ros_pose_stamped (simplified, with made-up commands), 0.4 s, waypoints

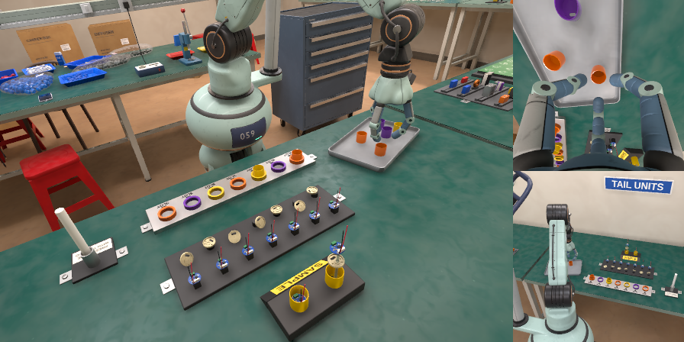R 458 166 70, 1 0 -100, 93 -38 0, 38, tips 0 -27 147, 24 13 147, -24 14 147. Base. Camera 853 -441 439, -72 40 -57, 54 84 -9
pose: {position: {x: 0.4580, y: 0.1662, z: 0.0697}, orientation: {x: 0.830, y: 0.557, z: 0.003, w: 0.000}}
gripper: {position: 0.0384}
thumb: {thumb_x: 0.0000, thumb_y: -0.0274, thumb_z: 0.1470}
index: {index_x: 0.0235, index_y: 0.0134, index_z: 0.1468}
middle: {middle_x: -0.0235, middle_y: 0.0136, middle_z: 0.1470}
base: {forward: 0.0000, left: 0.0000, turn_left: 0.000}

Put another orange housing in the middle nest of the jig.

pose: {position: {x: 0.4577, y: 0.1668, z: 0.0340}, orientation: {x: 0.831, y: 0.556, z: 0.005, w: 0.000}}
gripper: {position: 0.0385}
thumb: {thumb_x: 0.0000, thumb_y: -0.0279, thumb_z: 0.1471}
index: {index_x: 0.0238, index_y: 0.0141, index_z: 0.1469}
middle: {middle_x: -0.0235, middle_y: 0.0134, middle_z: 0.1467}
base: {forward: 0.0001, left: 0.0000, turn_left: 0.000}
